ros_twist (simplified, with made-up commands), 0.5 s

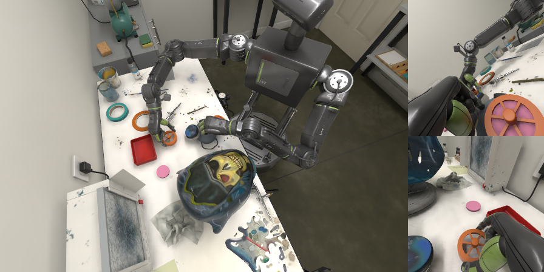R 543 -288 33, -8 49 -87, 99 15 0, 46, tips 16 6 125, 15 88 126, 6 45 63, -10 43 56, -22 41 51. L 433 -160 72, 17 -50 -85, -26 81 -53, 0, tips 21 -44 81, 24 -47 125, 6 -43 74, -10 -41 66, -22 -39 59. Base. Camera 757 101 786, -36 -30 -88, -56 83 -5

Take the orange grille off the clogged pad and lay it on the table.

right_twist: {linear: {x: -0.002, y: 0.000, z: -0.029}, angular: {x: 0.00, y: 0.00, z: 0.00}}
right_gripper: {position: 0.048}
right_thumb: {thumb_x: -0.002, thumb_y: -0.046, thumb_z: 0.002}
right_index: {index_x: -0.003, index_y: 0.049, index_z: 0.003}
right_middle: {middle_x: 0.000, middle_y: 0.000, middle_z: 0.000}
right_ring: {ring_x: 0.000, ring_y: 0.000, ring_z: 0.000}
right_little: {little_x: 0.000, little_y: 0.000, little_z: 0.000}
left_twist: {linear: {x: -0.002, y: 0.000, z: 0.001}, angular: {x: 0.00, y: 0.00, z: 0.00}}
left_gripper: {position: 0.000}
left_thumb: {thumb_x: 0.000, thumb_y: 0.000, thumb_z: 0.000}
left_index: {index_x: 0.001, index_y: 0.001, index_z: -0.001}
left_middle: {middle_x: 0.000, middle_y: 0.000, middle_z: 0.000}
left_ring: {ring_x: 0.000, ring_y: 0.000, ring_z: 0.000}
left_little: {little_x: 0.000, little_y: 0.000, little_z: 0.000}
cmd_vel: {linear: {x: 0.000, y: 0.000}, angular: {z: 0.000}}
